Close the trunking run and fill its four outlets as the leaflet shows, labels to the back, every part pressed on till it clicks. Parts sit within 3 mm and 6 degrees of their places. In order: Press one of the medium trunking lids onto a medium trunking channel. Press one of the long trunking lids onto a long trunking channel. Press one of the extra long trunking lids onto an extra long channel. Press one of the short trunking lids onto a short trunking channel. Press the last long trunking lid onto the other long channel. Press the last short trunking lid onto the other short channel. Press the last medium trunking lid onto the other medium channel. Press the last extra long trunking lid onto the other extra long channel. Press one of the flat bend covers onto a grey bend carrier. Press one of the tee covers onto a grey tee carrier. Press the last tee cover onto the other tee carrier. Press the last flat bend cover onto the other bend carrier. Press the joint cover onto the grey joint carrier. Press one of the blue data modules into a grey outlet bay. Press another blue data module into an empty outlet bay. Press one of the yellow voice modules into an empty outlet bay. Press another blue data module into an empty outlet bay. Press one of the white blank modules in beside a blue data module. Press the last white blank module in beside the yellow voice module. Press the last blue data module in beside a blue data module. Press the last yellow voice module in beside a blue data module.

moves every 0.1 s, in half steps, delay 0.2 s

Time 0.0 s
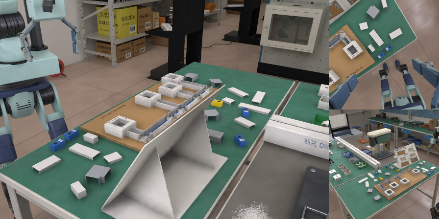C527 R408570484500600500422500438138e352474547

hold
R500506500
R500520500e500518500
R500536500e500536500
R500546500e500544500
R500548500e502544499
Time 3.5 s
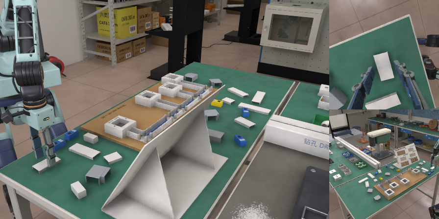C527 R401644449500600500421500561055e381517512

hold
hold
R500500500500500500473
hold
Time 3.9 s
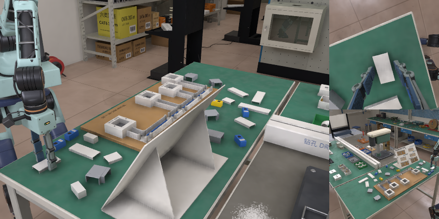C527 R401646449500600500421500561055e381517512

hold
hold
hold
hold
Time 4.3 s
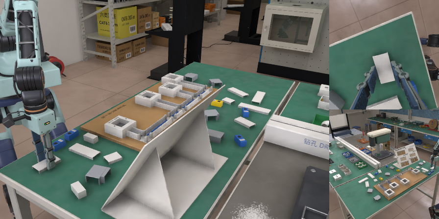C527 R401646449500600500421500561039e381517511

R500480500
R500444500
R500422500
R500418500
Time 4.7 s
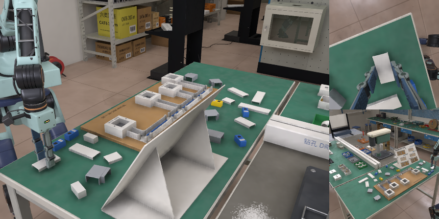C527 R401641449500600500421500561039e380514514

R500438500
R500470500
hold
hold
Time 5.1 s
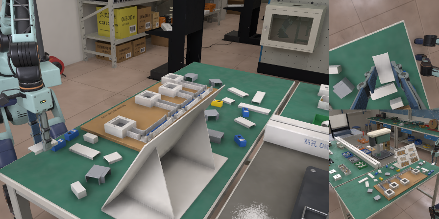C527 R401628449500600500421500561039e376509518

hold
hold
B501503501
B502506503
B504509504
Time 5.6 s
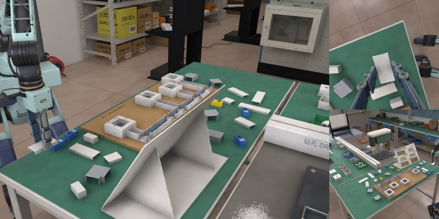C527 R401628450500600500420500561039e377509518

B505512505
B506515507
B507518508
B508520509
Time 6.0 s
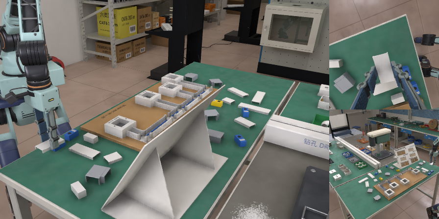C527 R409628452500600500420500559039e383509521

B509523510
B510526512
B511528513
B512530514
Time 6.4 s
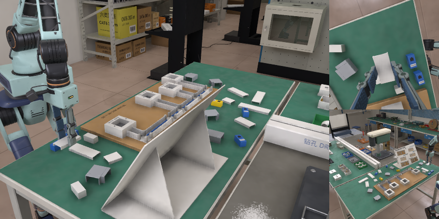C527 R422628458500600500418500557039e395509526

B513532514
B513534515
B514535516
B514537517
